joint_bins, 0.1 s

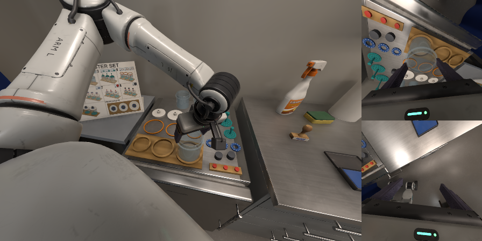R joints -22 132 35 107 -51 84 -138, 400 -301 245, 0 0 -100, -11 -99 0, 128. L joints 126 34 -121 126 -85 86 145, 391 223 127, 20 36 -91, -88 48 -1, 98. Torso joints 353. Base. Head 40 42. Camera 134 54 479, 57 48 -67, 64 -76 0

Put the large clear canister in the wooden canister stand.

128 128 128 128 128 128 128 255 128 128 128 128 128 128 128 219 128 128 128 128 128 128
